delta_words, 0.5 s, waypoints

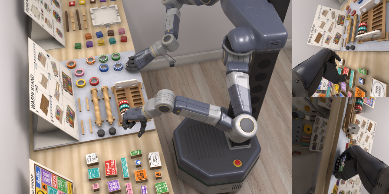R -98 1449 1429, -66 60 44, -55 0 -83, 31, tips 15 15 125, 15 79 126, 6 43 74, -10 40 66, -22 39 59. L -76 1314 928, -19 94 -29, 83 0 -55, 34, tips 15 -13 124, 15 -80 126, 6 -44 74, -10 -40 66, -21 -39 60. Base. Camera 1476, -1 77 64, 100 2 0

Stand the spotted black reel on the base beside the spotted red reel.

R left 5 up 57 near 29 tipnear 10 cw 5 tipright 6 close 19t501509499i501488498m500500499r500500500l500500500 L right 0 close 1t500500500i500499500m500500500r500500500l500500500 B500500500
